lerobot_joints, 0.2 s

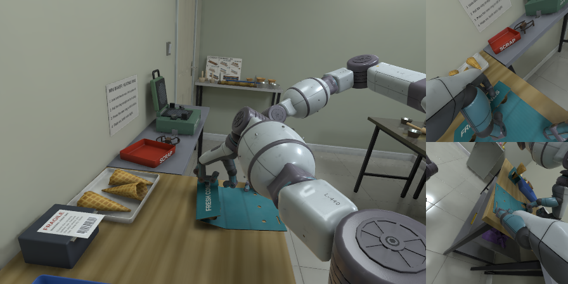R joints -23 103 30 110 121 -37 -74, 617 -413 -8, 21 -8 -97, 22 97 -4, 36, tips 72 128 92, 38 177 119, 6 190 126. L joints 107 6 -82 84 49 -81 63, 762 -234 44, -11 3 -99, -96 25 12, 27, tips 24 -25 134, 25 -91 134, 9 -54 93. Torso joints 401. Base. Camera 753 466 494, 4 -92 -39, -99 -7 7
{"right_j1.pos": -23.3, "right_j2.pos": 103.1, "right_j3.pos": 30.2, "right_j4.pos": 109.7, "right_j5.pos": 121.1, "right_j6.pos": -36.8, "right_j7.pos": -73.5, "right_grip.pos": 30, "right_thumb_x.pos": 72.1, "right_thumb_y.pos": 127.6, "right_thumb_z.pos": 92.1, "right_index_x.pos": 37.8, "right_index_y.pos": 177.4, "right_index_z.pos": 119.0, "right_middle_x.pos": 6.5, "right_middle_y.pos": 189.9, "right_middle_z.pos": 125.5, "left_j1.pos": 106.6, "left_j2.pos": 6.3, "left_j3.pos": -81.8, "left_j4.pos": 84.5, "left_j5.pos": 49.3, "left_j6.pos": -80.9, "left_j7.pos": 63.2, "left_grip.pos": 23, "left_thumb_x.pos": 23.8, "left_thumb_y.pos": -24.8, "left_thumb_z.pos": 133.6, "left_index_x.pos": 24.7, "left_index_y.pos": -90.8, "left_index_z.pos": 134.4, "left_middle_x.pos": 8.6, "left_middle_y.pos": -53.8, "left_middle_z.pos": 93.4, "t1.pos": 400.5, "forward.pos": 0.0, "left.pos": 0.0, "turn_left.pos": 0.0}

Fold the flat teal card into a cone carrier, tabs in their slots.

{"right_j1.pos": -22.9, "right_j2.pos": 106.9, "right_j3.pos": 27.5, "right_j4.pos": 109.9, "right_j5.pos": 115.6, "right_j6.pos": -35.6, "right_j7.pos": -67.5, "right_grip.pos": 17, "right_thumb_x.pos": 72.5, "right_thumb_y.pos": 127.7, "right_thumb_z.pos": 92.2, "right_index_x.pos": 37.6, "right_index_y.pos": 171.1, "right_index_z.pos": 126.5, "right_middle_x.pos": 9.3, "right_middle_y.pos": 182.4, "right_middle_z.pos": 133.7, "left_j1.pos": 105.6, "left_j2.pos": 6.1, "left_j3.pos": -82.9, "left_j4.pos": 83.2, "left_j5.pos": 48.8, "left_j6.pos": -79.2, "left_j7.pos": 62.9, "left_grip.pos": 22, "left_thumb_x.pos": 23.9, "left_thumb_y.pos": -24.7, "left_thumb_z.pos": 133.5, "left_index_x.pos": 24.5, "left_index_y.pos": -89.5, "left_index_z.pos": 134.6, "left_middle_x.pos": 8.6, "left_middle_y.pos": -53.8, "left_middle_z.pos": 93.5, "t1.pos": 401.5, "forward.pos": 0.0, "left.pos": 0.0, "turn_left.pos": 0.0}
